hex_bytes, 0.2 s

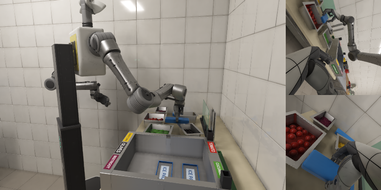R 231 419 1174, -2 100 -8, 24 8 97, 50, tips 13 15 134, 26 81 135, 7 82 135, -11 44 64. L -300 275 1214, -7 -24 -97, -89 -43 17, 104, tips 9 10 133, 25 -112 135, 6 -113 135, -11 -113 131. Base. Camera 490, 0 21 98, 100 1 0

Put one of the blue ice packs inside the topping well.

7FF7925B6800800800A898007F48008008008008008008008008047E8800800800800800800000800800800800800800800800800800800800800800800
